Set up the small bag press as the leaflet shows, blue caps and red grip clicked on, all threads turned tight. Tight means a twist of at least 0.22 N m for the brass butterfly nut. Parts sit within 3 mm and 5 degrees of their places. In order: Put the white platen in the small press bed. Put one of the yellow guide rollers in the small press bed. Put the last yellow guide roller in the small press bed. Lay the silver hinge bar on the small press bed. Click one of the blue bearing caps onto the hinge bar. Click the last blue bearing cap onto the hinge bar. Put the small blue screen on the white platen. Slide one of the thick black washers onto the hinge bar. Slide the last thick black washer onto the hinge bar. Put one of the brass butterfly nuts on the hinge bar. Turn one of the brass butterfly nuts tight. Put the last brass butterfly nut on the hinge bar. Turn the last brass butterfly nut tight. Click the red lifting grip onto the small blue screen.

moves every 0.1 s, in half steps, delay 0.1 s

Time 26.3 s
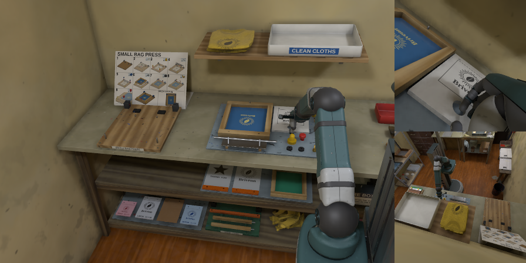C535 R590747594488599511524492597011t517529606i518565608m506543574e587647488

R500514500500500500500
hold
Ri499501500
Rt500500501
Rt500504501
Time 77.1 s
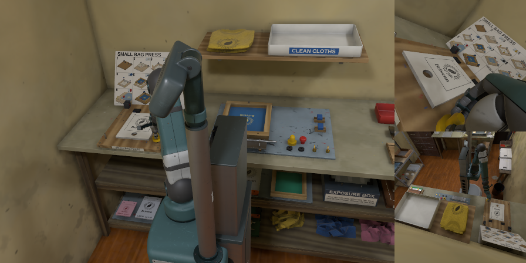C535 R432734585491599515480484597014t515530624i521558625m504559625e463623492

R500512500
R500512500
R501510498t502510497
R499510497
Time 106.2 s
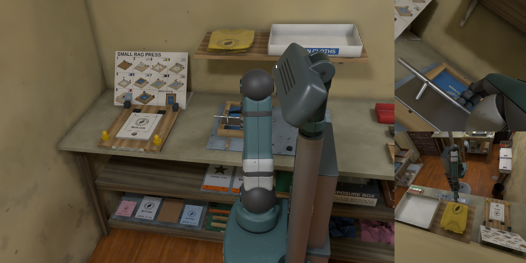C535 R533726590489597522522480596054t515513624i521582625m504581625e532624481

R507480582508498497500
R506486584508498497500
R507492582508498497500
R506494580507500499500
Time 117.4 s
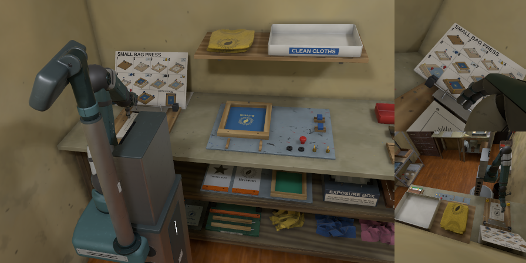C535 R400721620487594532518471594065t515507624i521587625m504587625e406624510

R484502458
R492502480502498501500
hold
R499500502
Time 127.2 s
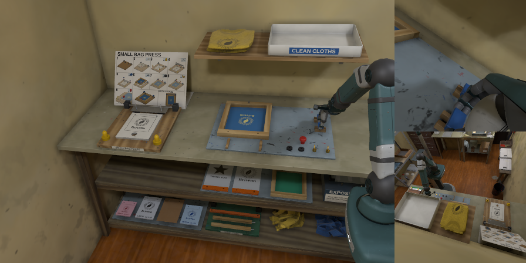C535 R623739593482598506524499597030t516524624i521570625m504570625e630630495

R499428520528498499500
R498440546530496498500
R497456562529496497500
R496468563525496495500
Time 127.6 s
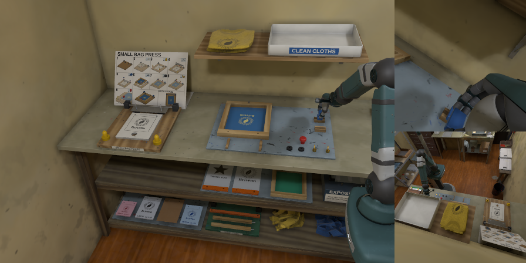C535 R623725599482596523522481596030t516524624i521569625m504569625e630627489

R498476551521496495500
R498482539517498498500
R500488527512498499500
hold
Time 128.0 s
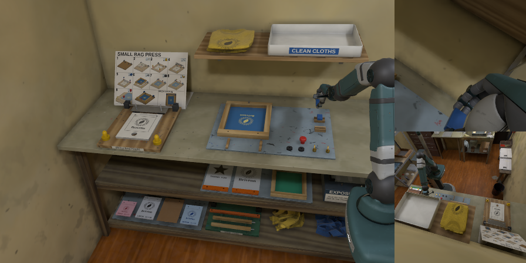C535 R623719610484592537519466592030t516524624i521569625m504569625e630629493

hold
R500500500
R500500500500500500500
B501500500
B504500500
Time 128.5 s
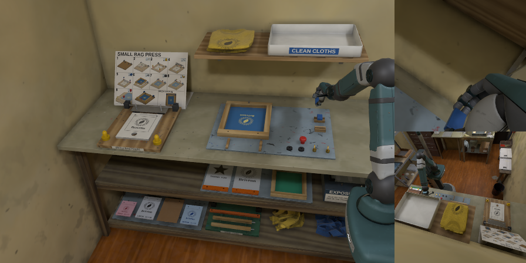C535 R623719612484591539519464591030t516524624i521569625m504569625e630629494

B510500500
B515500500
B520500500
B525500500
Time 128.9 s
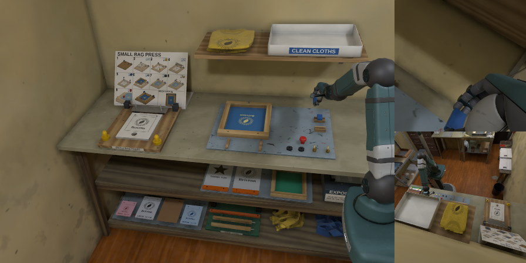C535 R619719613484591539519464591030t516524624i521569625m504569625e626629495

B531500500
B535500500
B540500501
B544500501
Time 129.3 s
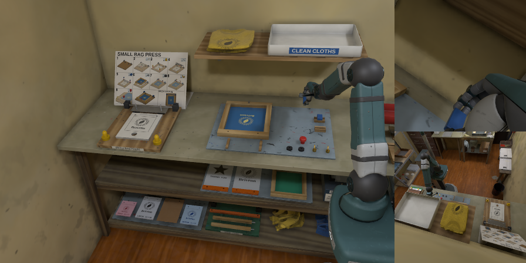C535 R607719616485591539519464591030t516524624i521569625m504569625e614629498

B548500501
B552500500
B556500500
B560500500
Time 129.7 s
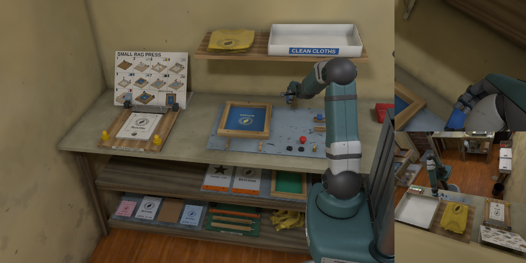C535 R588719620484591539519464591030t516524624i521569625m504569625e595629503

B563500501
B566500501
B568500500
B570500500
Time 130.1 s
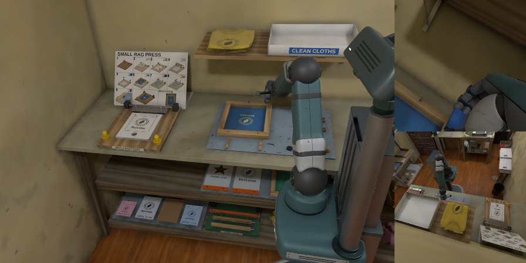C535 R562719626484591539519464591030t516524624i521569625m504569625e569629509

Rt501522493m501492497 B573500500
B575500501
B576500501
R500498500 B576500501
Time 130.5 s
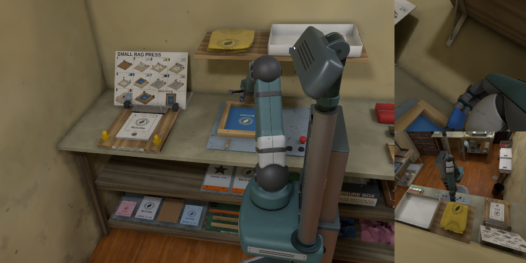C535 R532719633484591539519464591030t515524624i521569625m505570625e540629516

B577500500
B578500500
B578500501
B577500501
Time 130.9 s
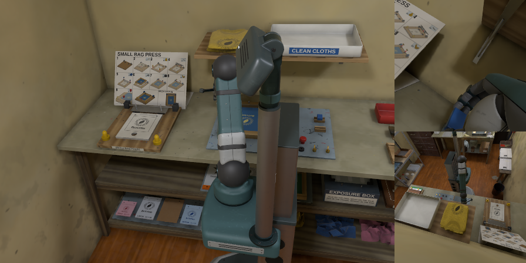C535 R501719641484591539518464591030t515524624i521569625m505570625e508629523

B576500501
B575500500
B573500500
B571500500
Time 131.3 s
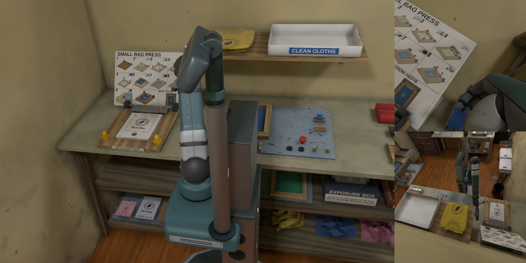C535 R469719648484591539518464592030t515524624i521569625m505570625e477629530

B570500501
B567500501
B564500501
B561500500
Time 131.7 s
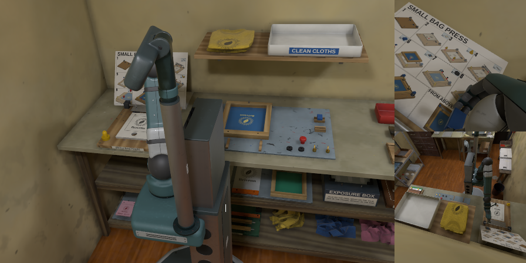C535 R440719655484591539518464592030t515524624i521569625m505570625e448629537

B558500500
B555500500
B550500501
B546500501
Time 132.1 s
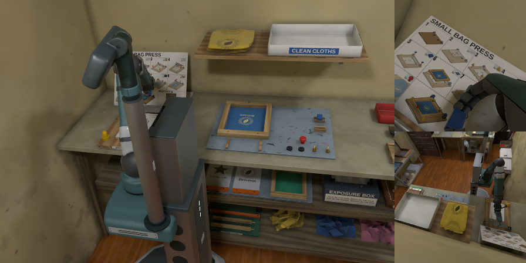C535 R416719661484591539518464592030t515524624i521569625m505570625e424629543

B541500500
B537500500
B532500500
B528500500
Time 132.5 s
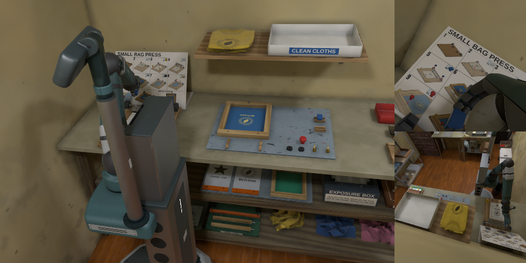C535 R398719665484591539518464592030t515524624i521569625m505570625e407629547

B523500500
B518500500
B512500500
B507500500
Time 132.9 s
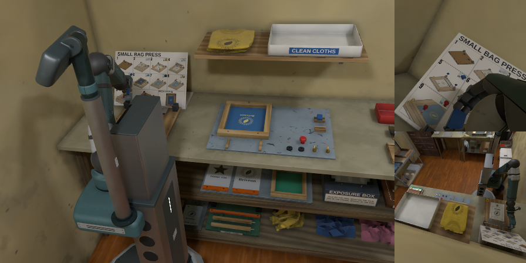C535 R388719667484591539518464592030t515524624i521569625m505570625e397629549

hold
hold
hold
R497504505493500501500
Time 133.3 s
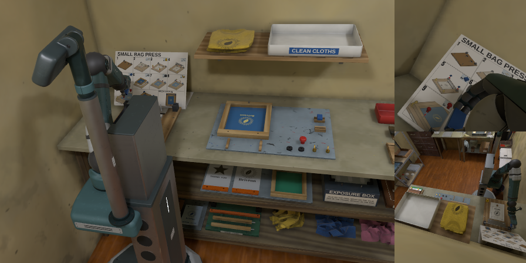C535 R386719667484591539518464592030t515524624i521569625m505570625e395629549

R496508512483502502500
R495514518473502504500
R494516520469504504500t502522494m500491498
R494516520469504504500
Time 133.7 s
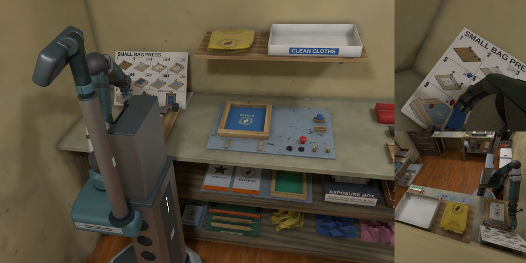C535 R386720669483594529519475595030t515524624i521569625m505570625e395631552

R495516518473504504500
R497522514478502502500
R496530512484502501500
R498532508488500501500
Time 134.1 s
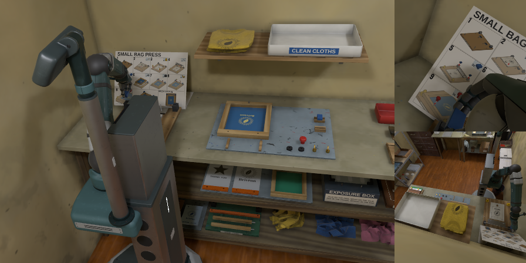C535 R385724672481598510522494597030t515524624i521569625m505570626e394635559

R500526504
R500514500
hold
hold
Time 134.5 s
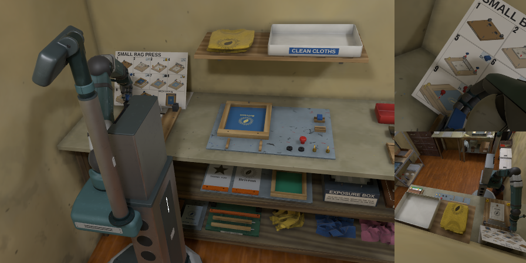C535 R384730673481598505522500597030t515524624i521569625m505570626e394638563

hold
R500502500
R500506500
R500510500500502500500
R500512500
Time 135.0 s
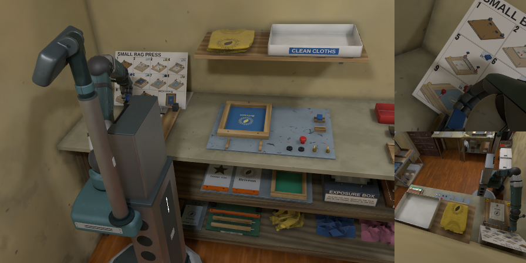C535 R384730673481598505522500597030t515524624i521569625m505570626e394639563

R500512500
R500510500500500500500
R500510500
R501510498
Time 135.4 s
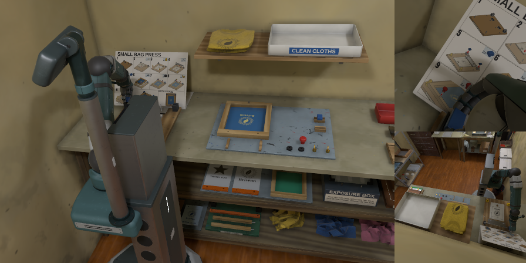C535 R384733673480598505523500597030t515524624i521569625m505570626e394639564

R501508498
R500504500
hold
hold
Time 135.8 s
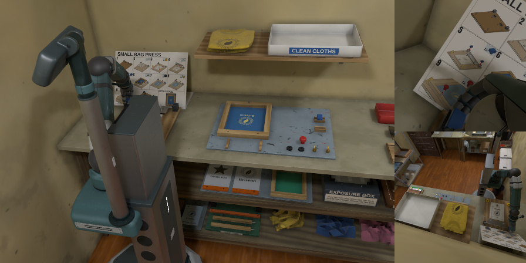C535 R384734673480598505523500597030t516524624i521569625m505570626e394640565

R500506500t504530490i499481494m500489496
R500512500t504531489i499480494m500488496
R500516500t504532489
R500518500
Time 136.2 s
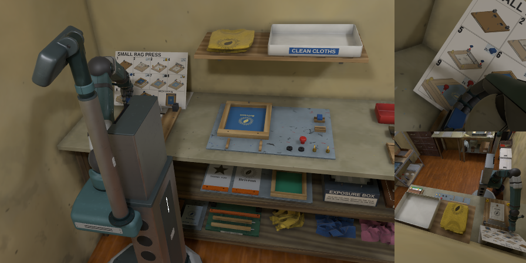C535 R384735673480598505523499597030t516524624i521569625m505569625e394640565

R501522498
R501524498
hold
hold
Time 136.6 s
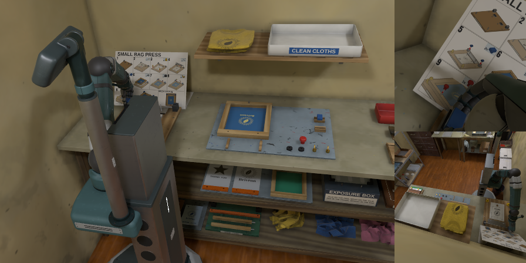C535 R385735673480598506523498597030t517524624i521569625m505569625e394640565

hold
R500512500
R500502500500500500500
R500502500
hold
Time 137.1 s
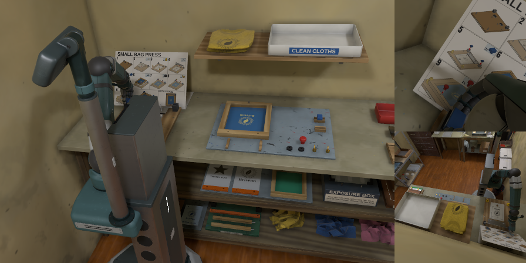C535 R384735673480598506523498597030t517524624i521569625m505569625e394640565

hold
Rt500517496i499490497m500494498
Rt500500499i500499500m500499500
Rt500498500i500502500m500502500
Rt500496500i500504500m500504500
R501502498t500495500i500507500m500507500
Rt499495500i500506500
